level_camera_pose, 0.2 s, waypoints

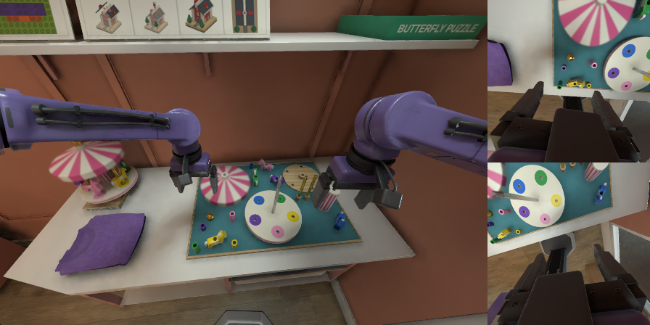R 226 329 225, 0 100 0, 100 0 -2, 94. L -141 397 321, 0 100 0, 100 0 -2, 94. Base. Camera 1426, 0 67 74, 100 0 0
R557582306500600500600500498094 L465599330500600500600500498094 B500500500

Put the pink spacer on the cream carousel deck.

L465599330500600500600500497094 B529499438
